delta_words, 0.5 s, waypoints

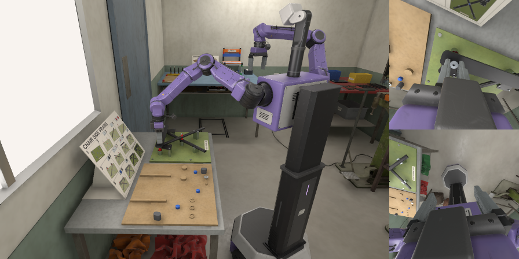R 388 238 1455, 0 100 0, 88 0 47, 94. L -194 597 1162, 0 100 0, -17 0 99, 21. Base. Camera 702, 0 41 91, 100 -1 0

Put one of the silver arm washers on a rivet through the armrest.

R right 0 L down 10 tipaway 0 close 9 B500500499
